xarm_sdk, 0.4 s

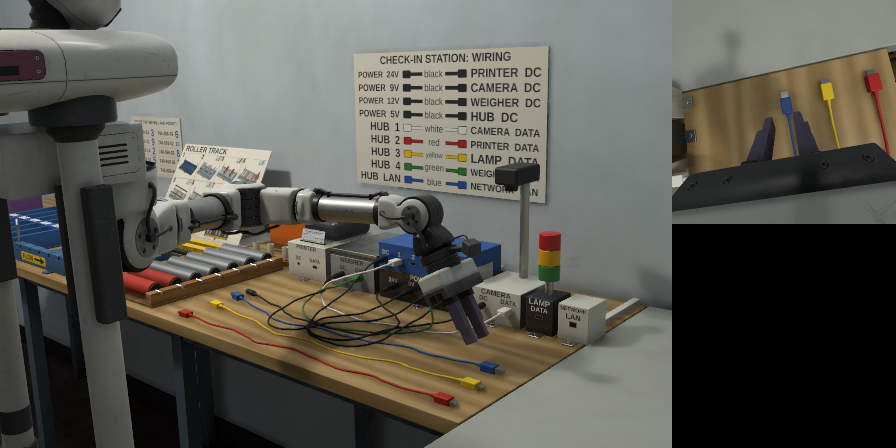R 692 -344 59, 2 -49 -87, -100 -2 -1, 27. Base. Camera -360 -1030 523, 71 67 -21, 68 -73 -4
arm.set_servo_cartesian([691.8, -343.8, 58.8, -179.5, -29.4, -88.8])
arm.set_gripper_position(207)
base.move(0.0, 0.0, 0.0)

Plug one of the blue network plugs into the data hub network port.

arm.set_servo_cartesian([688.6, -370.5, 37.0, -179.5, -29.5, -90.6])
